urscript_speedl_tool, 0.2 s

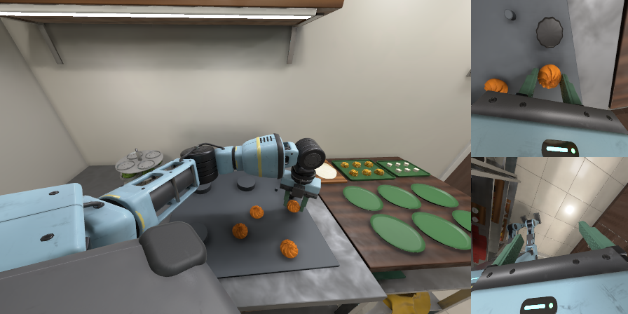R 399 159 -253, 0 100 0, 66 0 -75, 110. L 204 431 381, 0 100 0, 90 0 -44, 43. Base. Head 49 32. Camera 1312, 0 52 85, 100 0 0

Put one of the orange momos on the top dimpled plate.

speedl(in_tool([0.000, 0.000, 0.000, 0.00, 0.00, 0.00]), a=5) # right
rq_move(0) # right
speedl(in_tool([-0.012, -0.125, -0.076, 0.00, 0.00, 0.00]), a=5) # left
rq_move(156) # left
set_base([0.000, 0.000, 0.00])
set_head([0.00, 0.00])
